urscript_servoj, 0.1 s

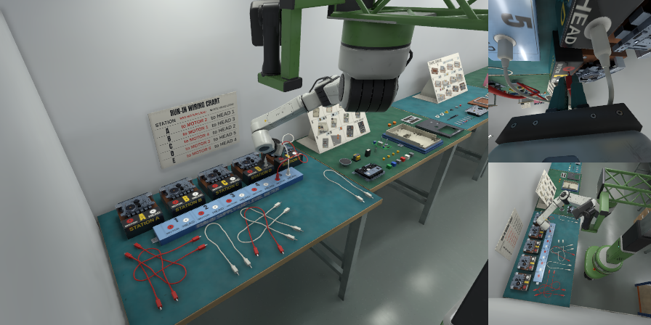R joints 41 73 -119 79 -148 85 -54, 854 -167 97, 31 -69 -66, 91 41 0, 12. Torso joints 535. Base. Camera -83 594 812, 73 -43 -53, -54 -84 -5
servoj([0.7160, 1.2710, -2.0730, 1.3767, -2.5817, 1.4774, -0.9338])
rq_move(222)
set_torso([0.535])
set_base([0.000, 0.000, 0.0000])

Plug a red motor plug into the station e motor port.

rq_move(255)
set_base([0.000, 0.000, 0.0002])
